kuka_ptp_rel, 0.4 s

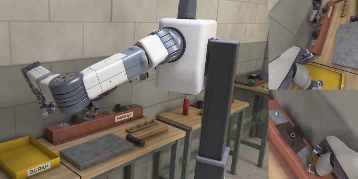R joints 46 39 -74 87 24 -54 61, 597 -187 89, 0 0 -100, 100 2 0, 13, tips 15 27 124, 15 65 126, 6 45 63, -10 43 56, -22 42 51. L joints 52 56 -59 95 92 -60 -40, 541 234 238, 0 0 -100, -39 92 0, 64, tips 15 -8 124, 21 -86 126, 4 -86 126, -13 -86 122, -28 -88 109. Torso joints 858. Base. Camera -238 1145 669, 38 -89 -26, -91 -41 5

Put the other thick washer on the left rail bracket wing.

R: PTP_REL {A1 -0.16, A2 6.47, A3 1.71, A4 10.37, A5 1.64, A6 -4.35, A7 0.47}
R: GRIP(28.2)
R: SET_thumb({thumb_x -0.2, thumb_y -9.2, thumb_z 0.1})
R: SET_index({index_x -0.1, index_y 9.9, index_z -0.9})
R: SET_middle({middle_x 0.0, middle_y -2.0, middle_z 8.6})
R: SET_ring({ring_x 0.3, ring_y -1.6, ring_z 4.0})
R: SET_little({little_x -0.3, little_y -0.7, little_z 4.6})
L: PTP_REL {A1 0.03, A2 0.00, A3 -0.03, A4 0.17, A5 -0.15, A6 0.02, A7 0.21}
